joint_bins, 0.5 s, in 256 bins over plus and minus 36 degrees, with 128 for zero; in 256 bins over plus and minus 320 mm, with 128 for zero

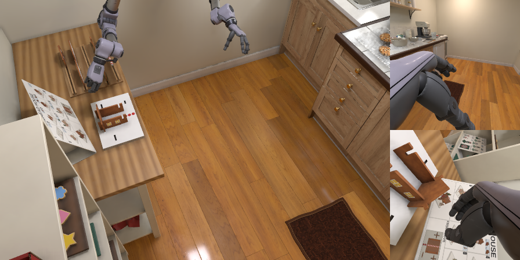R joints -13 26 118 -12 -69 1, 410 -475 196, 1 -60 -80, 100 3 -1, 24, tips 15 27 124, 22 66 125, 5 67 125, -11 40 66, -27 38 60. L joints -52 8 138 -35 -28 90, 297 300 244, 63 -29 -72, -63 -74 -25, 96, tips 15 12 123, 26 -105 124, 5 -106 125, -16 -106 122, -40 -102 103. Torso joints 713. Base. Camera 1637 -114 1425, -58 8 -81, 15 99 -1

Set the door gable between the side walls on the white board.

128 128 128 128 128 128 63 128 128 128 128 128 128 128 128 128 128 128 128 128 128 128 128 129 128 128 128 129 255 128 128 128 128 128 128 128 128 128 128 128 128 128 128 128 128 135 129 117
